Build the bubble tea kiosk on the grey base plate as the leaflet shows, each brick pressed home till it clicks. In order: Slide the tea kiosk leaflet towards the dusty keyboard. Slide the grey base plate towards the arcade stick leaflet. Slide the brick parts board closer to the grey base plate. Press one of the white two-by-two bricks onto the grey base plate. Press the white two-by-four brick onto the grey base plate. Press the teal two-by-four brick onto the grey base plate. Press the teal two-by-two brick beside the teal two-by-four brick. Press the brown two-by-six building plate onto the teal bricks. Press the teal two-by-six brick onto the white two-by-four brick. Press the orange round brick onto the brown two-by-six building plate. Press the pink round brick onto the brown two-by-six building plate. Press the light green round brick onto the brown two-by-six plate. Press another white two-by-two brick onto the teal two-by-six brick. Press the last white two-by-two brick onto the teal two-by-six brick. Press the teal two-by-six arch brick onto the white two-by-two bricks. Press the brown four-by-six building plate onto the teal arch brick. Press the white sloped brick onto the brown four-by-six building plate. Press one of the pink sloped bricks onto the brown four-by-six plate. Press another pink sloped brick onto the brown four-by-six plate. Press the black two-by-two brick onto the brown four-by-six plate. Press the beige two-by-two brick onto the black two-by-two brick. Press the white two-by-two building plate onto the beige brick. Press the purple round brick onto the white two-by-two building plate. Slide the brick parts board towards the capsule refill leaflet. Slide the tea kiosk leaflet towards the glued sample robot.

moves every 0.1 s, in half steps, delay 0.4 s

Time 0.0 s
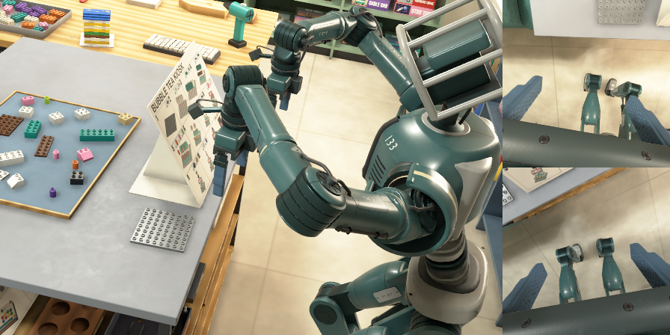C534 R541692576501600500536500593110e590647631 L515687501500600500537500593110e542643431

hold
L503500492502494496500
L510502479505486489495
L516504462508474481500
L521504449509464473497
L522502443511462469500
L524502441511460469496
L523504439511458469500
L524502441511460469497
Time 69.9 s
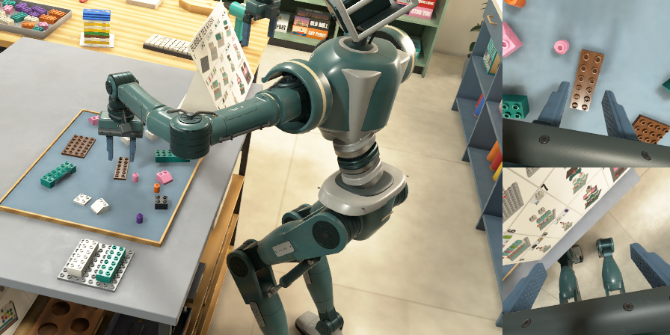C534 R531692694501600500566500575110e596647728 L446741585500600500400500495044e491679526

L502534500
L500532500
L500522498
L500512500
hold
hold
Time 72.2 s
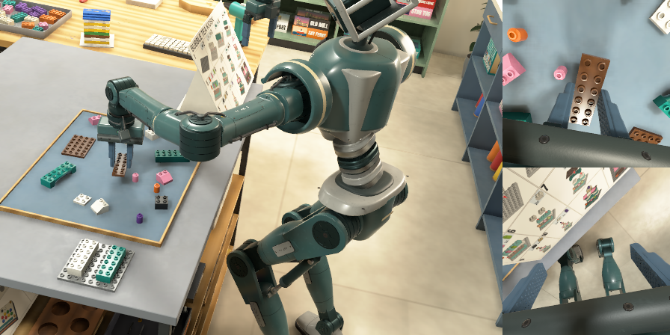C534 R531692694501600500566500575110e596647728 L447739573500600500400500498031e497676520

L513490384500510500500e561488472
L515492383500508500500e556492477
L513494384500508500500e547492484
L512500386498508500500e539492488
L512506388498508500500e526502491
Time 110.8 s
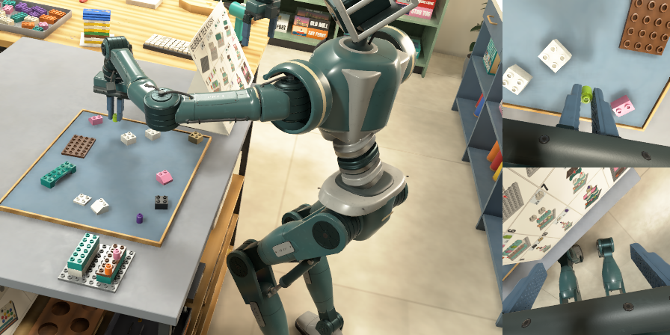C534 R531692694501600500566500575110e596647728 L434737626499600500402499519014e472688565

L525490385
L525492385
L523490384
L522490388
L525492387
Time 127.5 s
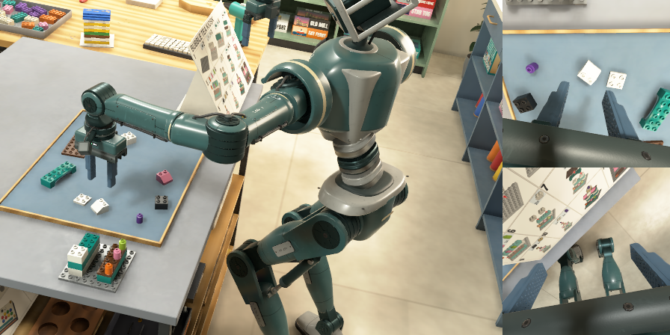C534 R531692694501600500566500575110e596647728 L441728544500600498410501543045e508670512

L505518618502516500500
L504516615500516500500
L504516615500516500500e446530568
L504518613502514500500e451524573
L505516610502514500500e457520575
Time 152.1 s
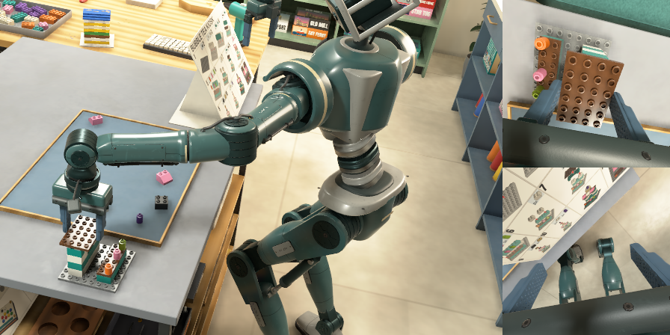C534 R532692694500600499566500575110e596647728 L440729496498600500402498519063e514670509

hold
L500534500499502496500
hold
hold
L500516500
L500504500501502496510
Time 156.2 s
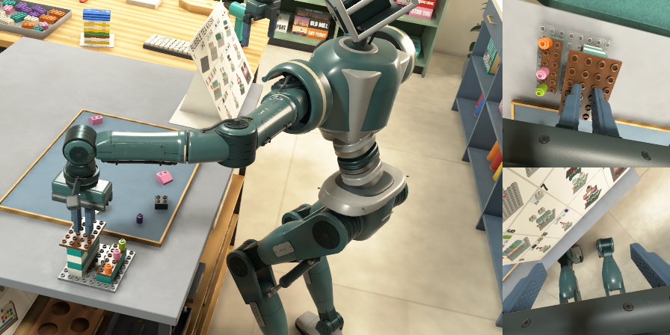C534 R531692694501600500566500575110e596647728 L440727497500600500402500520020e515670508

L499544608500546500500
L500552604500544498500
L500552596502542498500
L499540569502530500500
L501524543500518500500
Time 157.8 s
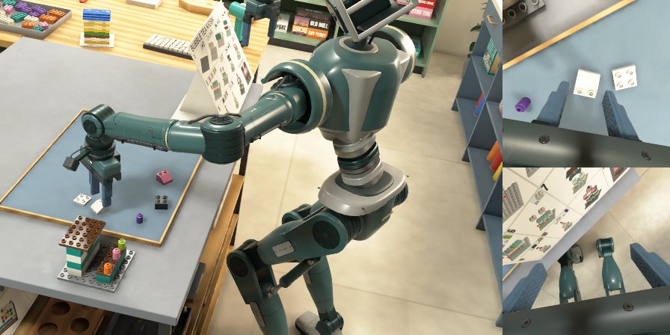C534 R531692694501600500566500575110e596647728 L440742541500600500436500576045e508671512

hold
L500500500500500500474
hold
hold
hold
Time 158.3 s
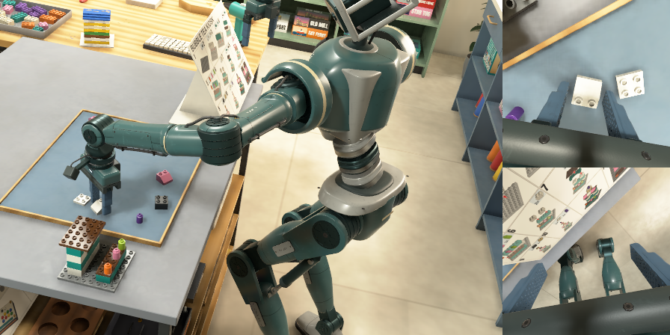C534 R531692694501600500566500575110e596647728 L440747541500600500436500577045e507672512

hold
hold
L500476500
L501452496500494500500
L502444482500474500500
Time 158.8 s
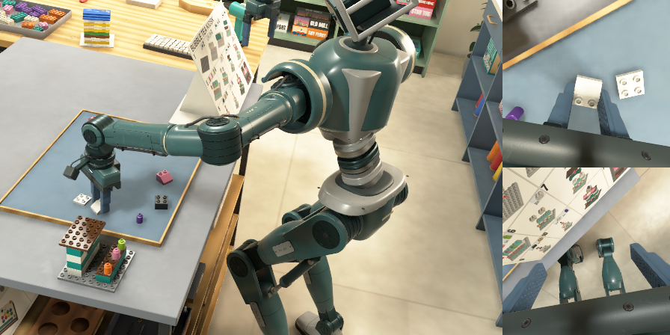C534 R531692694501600500566500575110e596647728 L440747541500600500436500577030e507672512

L503450466500452500500
L503460456500438500500
L502466451500432500500
L503468449500430500500e521498490
L505470450500430500500
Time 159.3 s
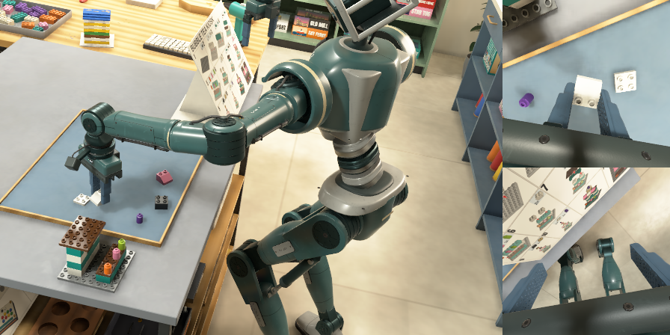C534 R531692694501600500566500575110e596647728 L441738539500600500426500567030e509671511

L505470450500428500500
L503470449500428500500
L503472449500430500500
L503472449500430500500e509498496
L505476450498430500500e505500497
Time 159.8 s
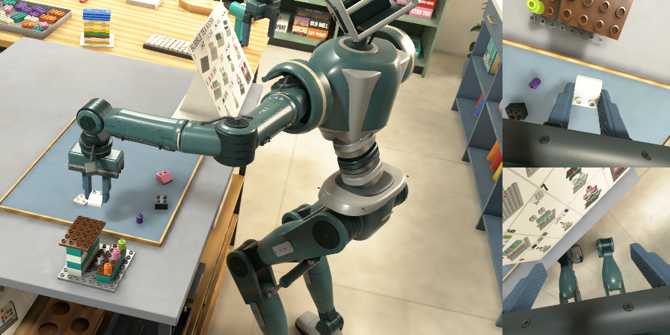C534 R531692694501600500566500575110e596647728 L441728525500600500400500507030e514669509

L505482450498430500500
L502492451500430500500
L502498451500430500500
L503504449500430500500
L504510452500434500500
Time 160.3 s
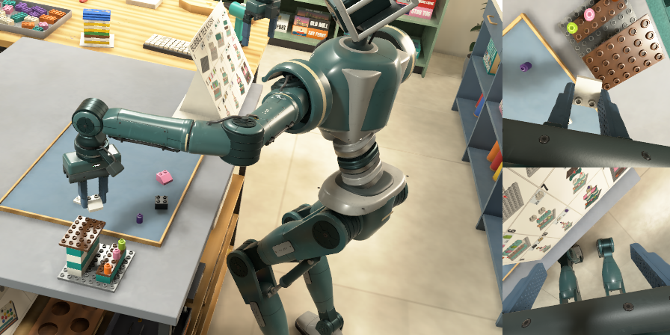C534 R531692694501600500566500575110e596647728 L442721511500600500418500442030e517668507

L502518464498450500500e500508500
L501524478498466500500
L500518490500484500500
hold
hold
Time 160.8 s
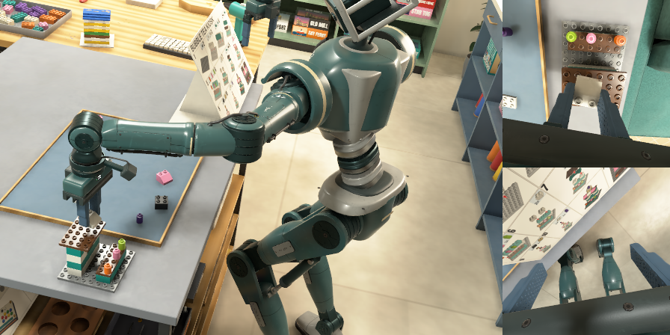C534 R531692694501600500566500575110e596647728 L443721497500600500470500405030e518666508

hold
L500502502500500502500
L497504503500502502500
L498504502502502502500
L500506502
L500506500500500500500
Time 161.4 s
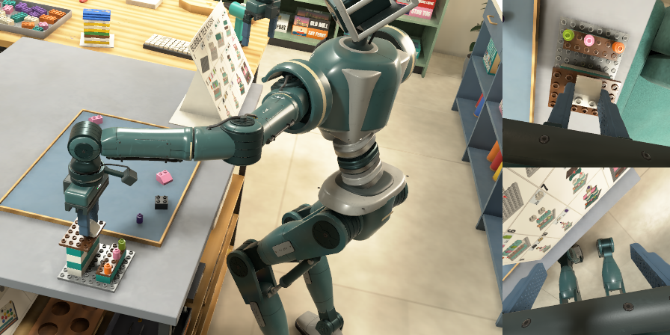C534 R531692694501600500566500575110e596647728 L443724495500600500480500402030e517668507

L500506500
hold
L500502500
hold
hold
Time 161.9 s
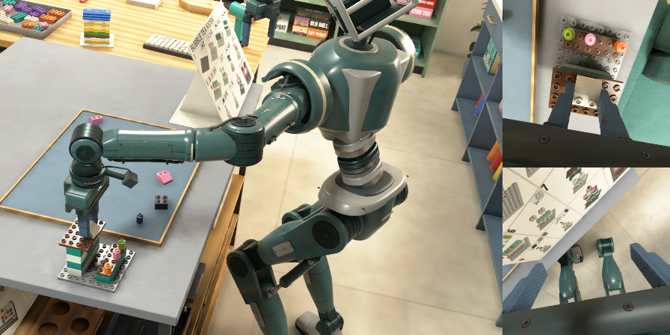C534 R531692694501600500566500575110e596647728 L443726496498600500480500402030e518668507

L500508500
L500514500
L500518500
L500520500
L500518500
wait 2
L500510500
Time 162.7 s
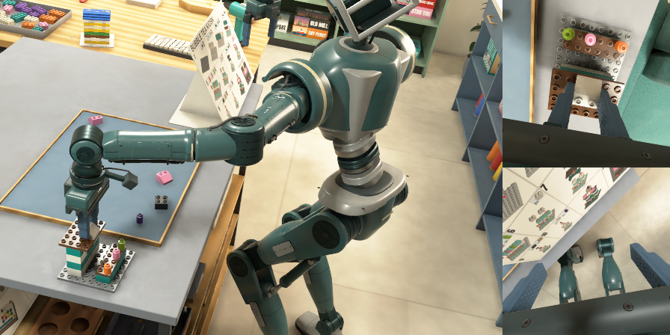C534 R531692694501600500566500575110e596647728 L443727496498600500480500402030e518668507

L500504500500500498510
L500502500500500498508
hold
hold
L500496502
L500476502
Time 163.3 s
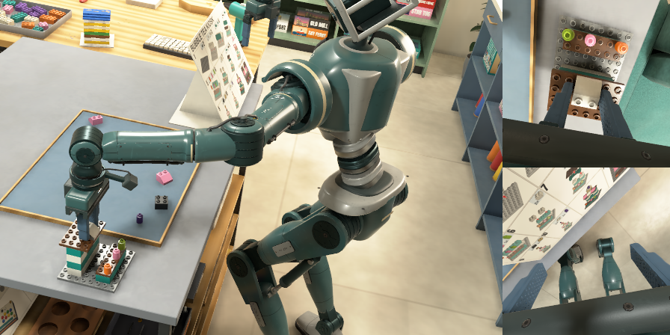C534 R531692694501600500566500575110e596647728 L443727496499600500480500402039e518668507

L504456509500496500503
L516452540500484500500
L529460576498472500503e535486489
L536476596498466500500e539492488
L539494605500464500500
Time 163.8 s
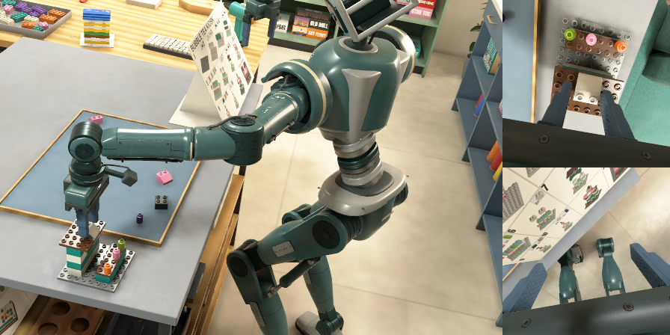C534 R531692694501600500566500575110e596647728 L443723496499600501480500402038e518667507

L540510607502462498500
L541522605500460498500
L540532607500460498500
L539538605502462500500e496500501
L539542605502464500500e485506503
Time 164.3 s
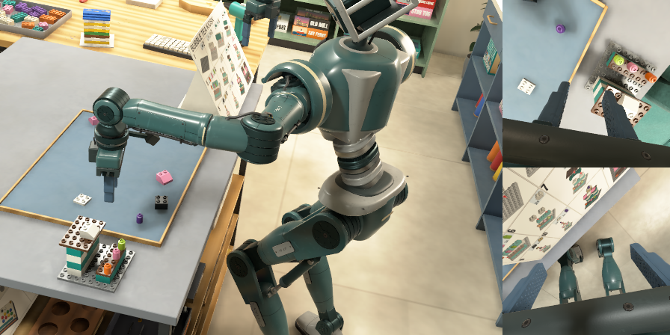C534 R531692694501600500566500575110e596647728 L452717519498600499508499400044e526664505

L539544603500464498500e472508506
L539546603500464498500e461512510
L536546600502464500500
L536544598502464500500
L532538587500468500500
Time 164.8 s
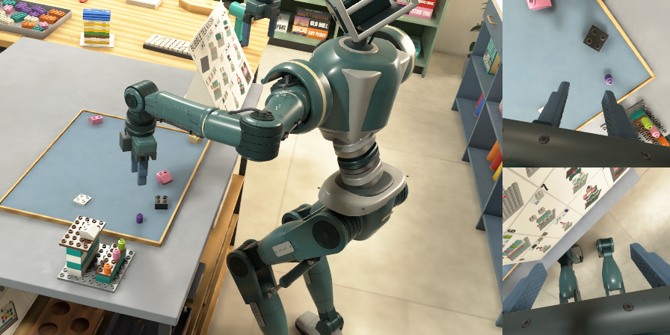C534 R531692694501600500566500575110e596647728 L463726548499600499543500410044e526662505

L523528564500476500500
L514518540502486498500
L508508518502494498500
L503502505500498500500
hold
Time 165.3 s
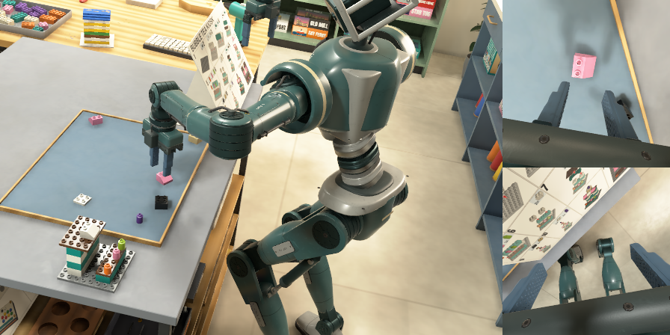C534 R531692694501600500566500575110e596647728 L474738574500600499569500428044e512667510

hold
L500516498
L502530498
L502534500
L500530500
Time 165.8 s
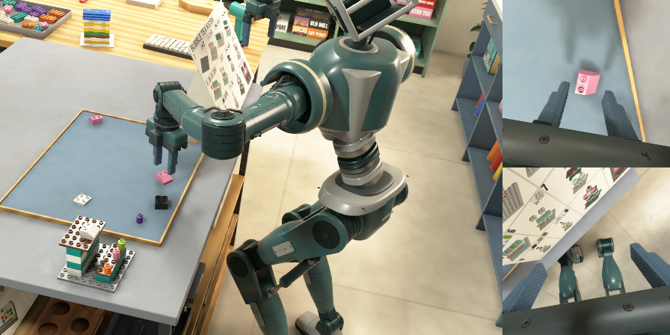C534 R531692694501600500566500575110e596647728 L475739578500600500573500431044e508668512

L500522500
L500512500
L500506500
hold
hold
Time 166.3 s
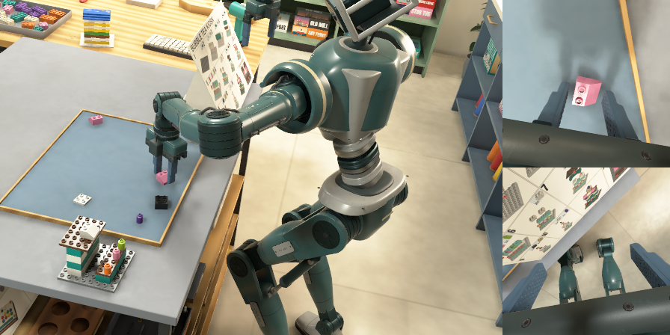C534 R531692694501600500566500575110e596647728 L475747578500600500573500431044e507669513

L502500500500500500475
hold
L500500500
hold
hold
hold
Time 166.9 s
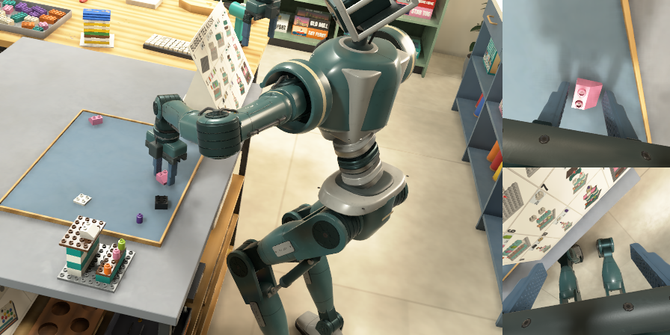C534 R531692694501600500566500575110e596647728 L475748578500600500573500431042e506669513

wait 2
L500478500
L499454494500498500500
L488442469500494500500e535488481
L478442442500490500500e550480476
L470448420500486500500e559478474
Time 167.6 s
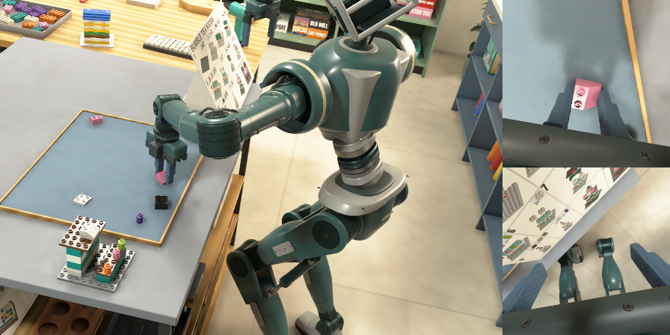C534 R531692694501600500566500575110e596647728 L476747578500600500573500431031e506669513

L467456407500484500500e560480476
L466458403500482498500e553484481
L466458403500482500500
L466458401500484500500
L464458400500484500500
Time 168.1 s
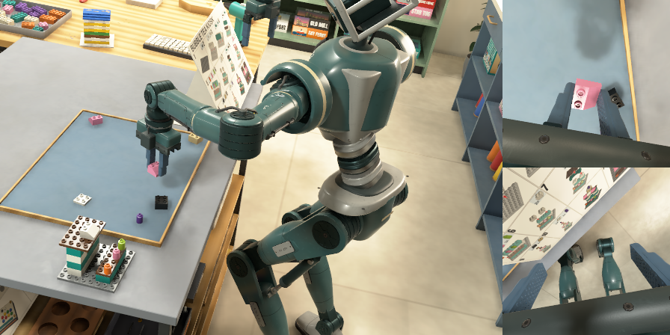C534 R531692694501600500566500575110e596647728 L470732564500600500579500438031e517665508

L464462404500482500500
L464464402498482500500e504500499
L464468400498482500500e494504501
L463474398498482500500e487504503
L463486398500482502500e478504506
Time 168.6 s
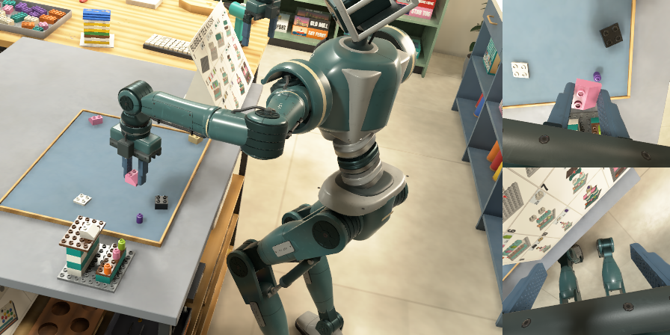C534 R531692694501600500566500575110e596647728 L460721536500600501588500452031e528661505

L463494398500482502500e470508508
L462506400498482500500e456512513
L464518404498484500500e451520516
L473528429498488502500e458516513
L481530455498492502500e471516510
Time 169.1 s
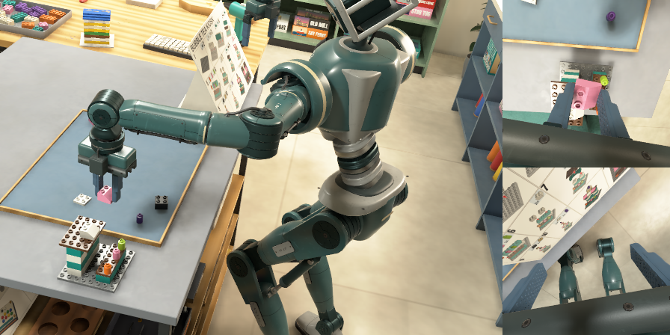C534 R531692694501600500566500575110e596647728 L449714508500600501595500468031e525661506

L490518479e485510505
L497506495498498500500
hold
L500500500
hold
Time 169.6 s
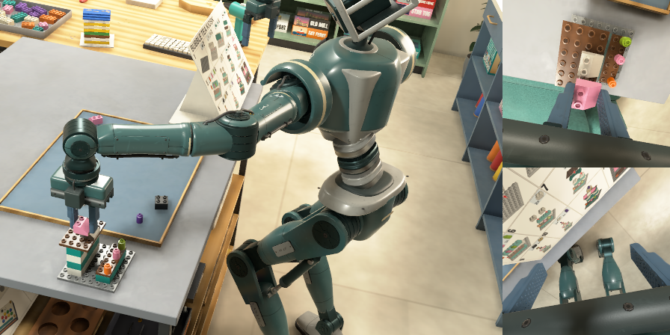C534 R531692694501600500566500575110e596647728 L442719488500600501598500479031e515666509

L500504498498500502500
L500508498
L500514498498500502500
L500522500
L500522502
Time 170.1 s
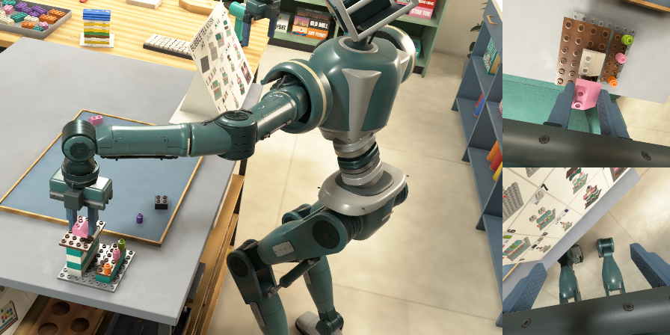C534 R531692694501600500566500575110e596647728 L442719488500600500598500480031e514666509

L500520502
L500514502
L500510500
L500508500
L500508500
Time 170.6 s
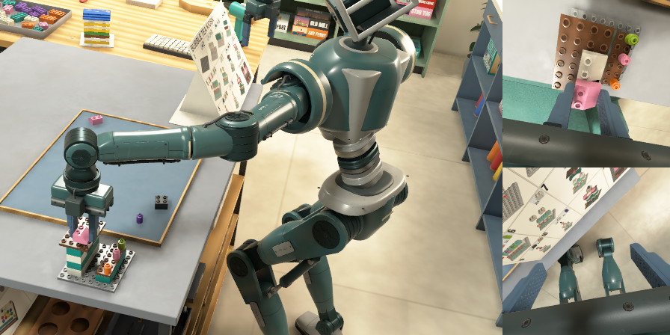C534 R531692694501600500566500575110e596647728 L442724488499600498598501480031e515666509

hold
hold
L500506500
L500512500
L500516500
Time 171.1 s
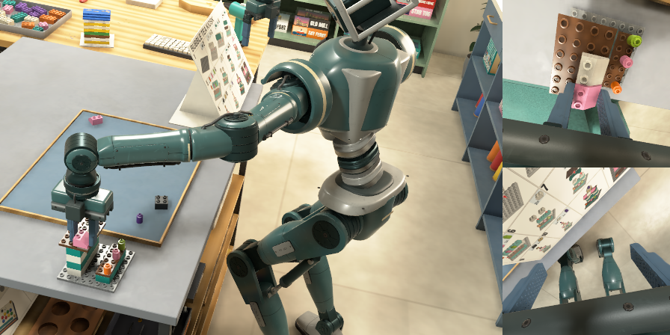C534 R531692694501600500566500575110e596647728 L442727488499600498598501480031e515667509

L500520500
hold
hold
hold
L500520500500500498500
L500524500502500500500
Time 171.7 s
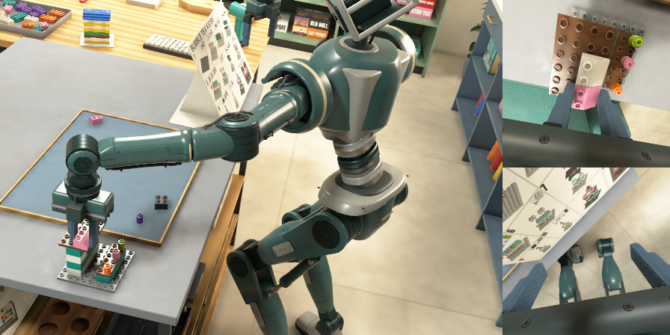C534 R532692694501600500566500575110e596647728 L442728488498600498598502480031e515667509

hold
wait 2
L498524500503500497500
L498524500505500497500
hold
hold
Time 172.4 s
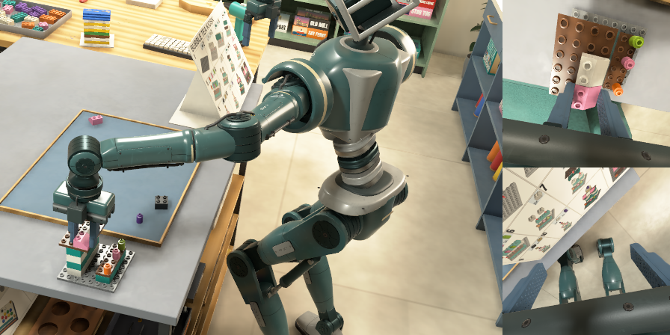C534 R532692694500600500566500575110e596647729 L442728488496600500598504480031e516667508

hold
L498524500500500498500
L498522500498500498500
hold
L498524500498500498500
hold
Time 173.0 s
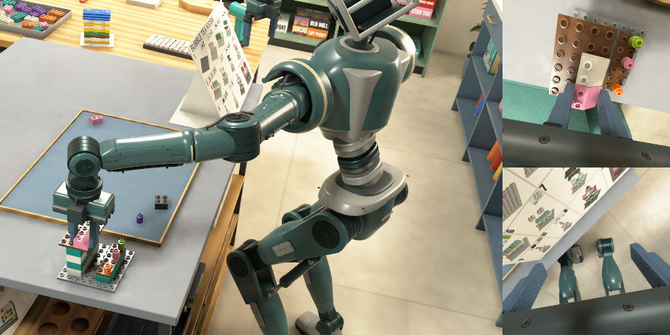C534 R532692694500600500566500575110e596647728 L442728488496600501598504480031e515667508

hold
L498512500
L498502500498500498510
L500500500498500498508
hold
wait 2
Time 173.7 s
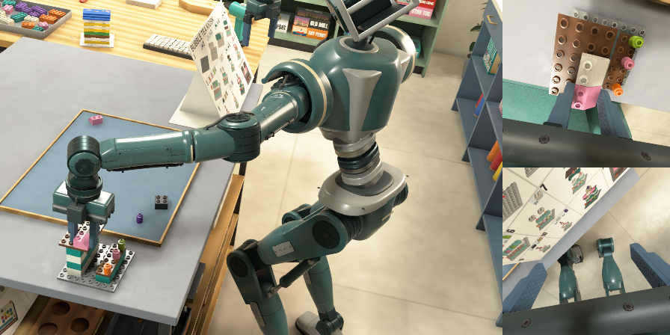C534 R531692694501600500566500575110e596647728 L442728488497600500598503480031e516667508

hold
L498500500500502498500
hold
hold
hold
L500500500500500500481
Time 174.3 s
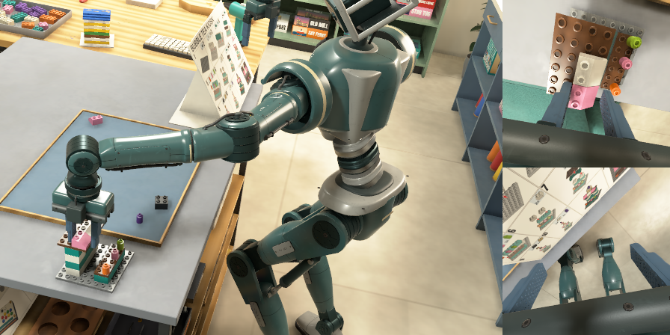C534 R531692694501600500566500575110e596647728 L442728488498600500598502480039e516667508

hold
hold
hold
hold
hold
L500510500500500498500
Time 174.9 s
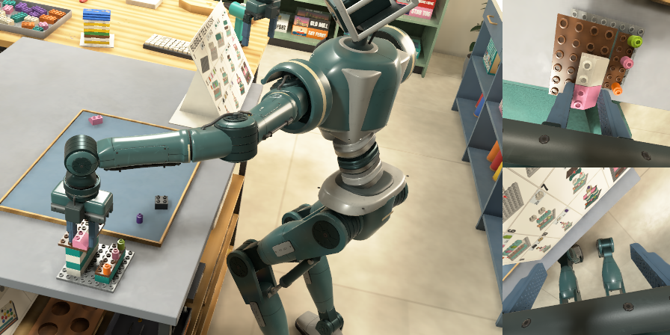C534 R531692694501600500566500575110e596647728 L442727488498600500598502480031e515667509

L498516500
L498518500498500498500
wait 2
L498510500
L498504500500500498510
L498502500500500498508
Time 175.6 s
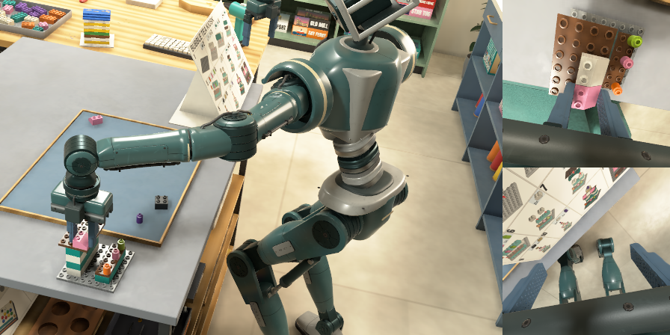C534 R532692694500600500566500575110e596647728 L442728488499600500598501480031e514667509

hold
L500502502
L500498502
L500478502
L500458508500502500500
L495454542498506500500e509494498
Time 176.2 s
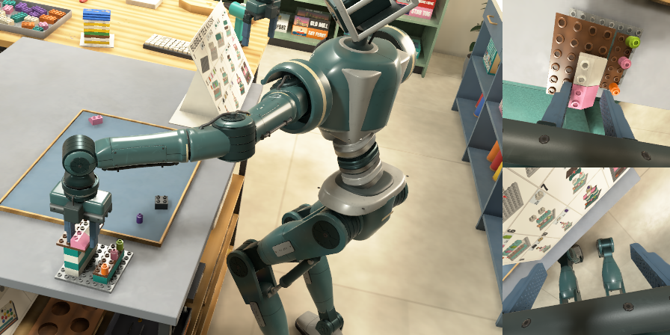C534 R531692694501600500566500575110e596647728 L442727487500600500598500480038e514667509

L485462579498512500504
L480474600498514502500
L480486610498516502504
L479492614498516500500
L479496616498516500500
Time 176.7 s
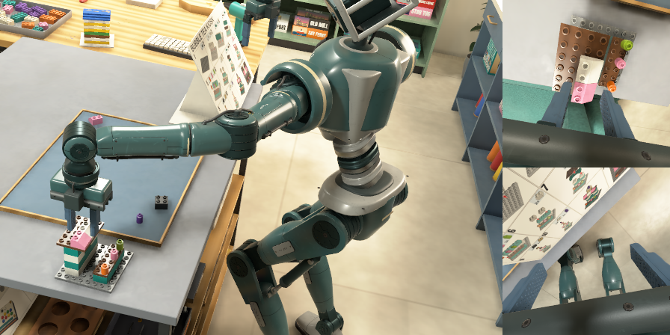C534 R531692694501600500566500575110e596647728 L441720492500600499597500477039e515666509

L479500616498516502500
L479506614498516502500
L479512614498516500500
L479516614498516502500
L481520615498516502500
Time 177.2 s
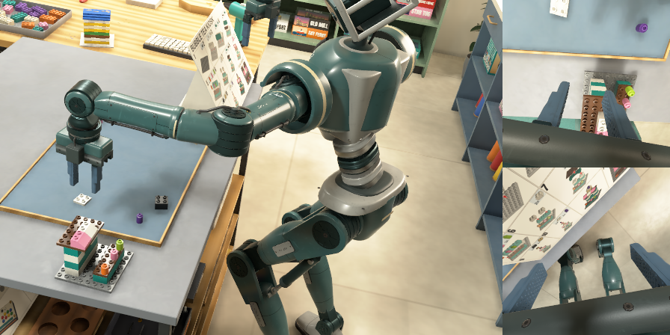C534 R531692694501600500566500575110e596647728 L436716522499600497593500463044e511665511

L480522612498516502500
L480524612498516502500
L479526614498516502500
L480528612498516502500e448538571
L480528612500516502500
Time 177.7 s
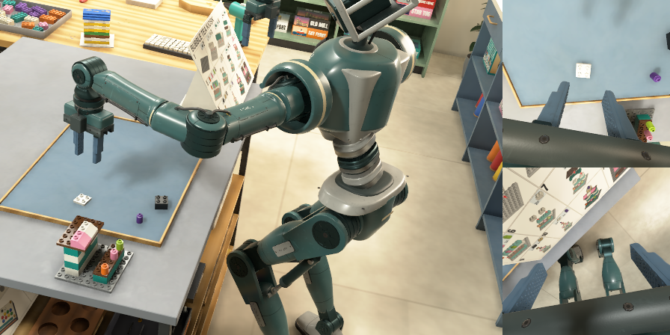C534 R531692694501600500566500575110e596647728 L430719555496600494586500449044e497674520

L480526612500516502500
L480528612498516502500
L480526612498516502500
L482526613497516503500
L480526612499516504500
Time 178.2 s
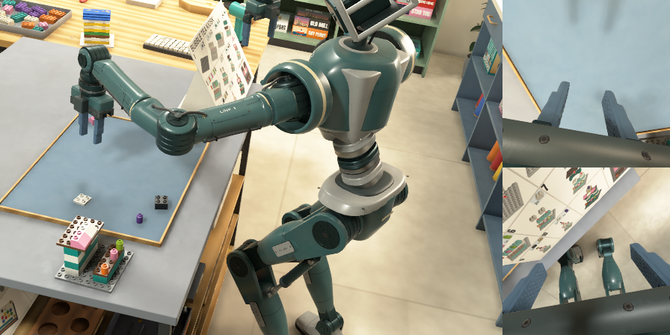C534 R531692694501600500566500575110e596647728 L425726586494600493577500436044e482686539

L480526612499516504500
L481526606499514504500
L483524599500514502500
L486518573500510502500
L491510543500506502500
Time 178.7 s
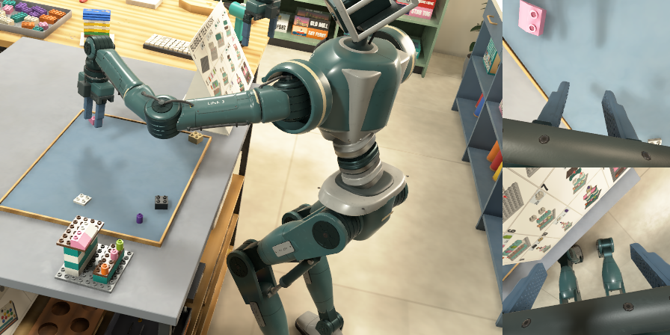C534 R531692694501600500566500575110e596647728 L420734618492599492567500425044e473692566

L494504519
hold
hold
L498516500
L496530499
